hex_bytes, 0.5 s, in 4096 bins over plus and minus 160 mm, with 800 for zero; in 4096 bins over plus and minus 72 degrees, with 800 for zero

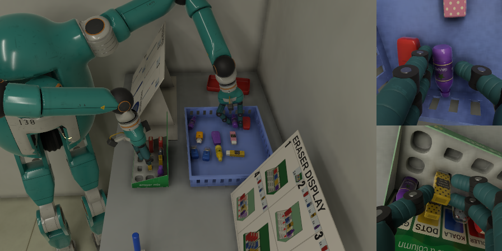R -118 796 771, 24 97 3, -44 8 90, 16, tips 0 -14 145, 12 21 146, -12 17 146. L 189 836 1012, 26 97 -3, -96 26 12, 24, tips 0 26 142, 12 -17 157, -12 -14 157. Base. Camera 862, 1 65 76, 100 -2 0

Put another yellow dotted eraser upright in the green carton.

7E88018017F0833814FEC800800800800800800800800800800800800800800800CF0800800800800800800800800800800800800
